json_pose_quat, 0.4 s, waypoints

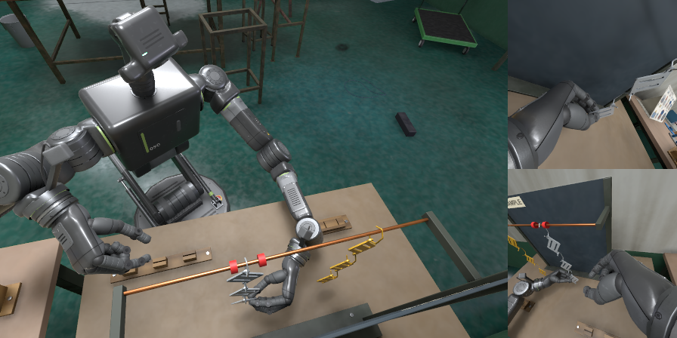R 473 -224 325, 34 62 -71, 87 -49 0, 10, tips 15 29 124, 16 64 125, 7 44 74, -10 40 66, -21 39 59. L 647 -102 99, -43 -88 -20, -90 43 7, 0, tips 15 -39 124, 21 -53 126, 4 -53 125, -13 -47 121, -28 -49 109. Base. Camera 712 -201 778, -42 44 -80, 69 72 4
{"right": {"position": [0.473, -0.224, 0.325], "rotation": [0.194, -0.797, -0.467, -0.330], "gripper": 0.010, "thumb": [0.015, 0.029, 0.124], "index": [0.016, 0.064, 0.125], "middle": [0.007, 0.044, 0.074], "ring": [-0.010, 0.040, 0.066], "little": [-0.021, 0.039, 0.059]}, "left": {"position": [0.647, -0.102, 0.099], "rotation": [0.549, 0.434, -0.642, 0.313], "gripper": 0.000, "thumb": [0.015, -0.039, 0.124], "index": [0.021, -0.053, 0.126], "middle": [0.004, -0.053, 0.125], "ring": [-0.013, -0.047, 0.121], "little": [-0.028, -0.049, 0.109]}, "base": [0.000, 0.000, 0.000]}

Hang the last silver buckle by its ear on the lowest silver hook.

{"right": {"index": [0.015, 0.064, 0.125], "middle": [0.007, 0.043, 0.074]}, "left": {"position": [0.648, -0.103, 0.099], "rotation": [0.547, 0.423, -0.647, 0.322], "thumb": [0.016, -0.047, 0.121], "index": [0.020, -0.047, 0.123], "middle": [0.004, -0.051, 0.124]}}
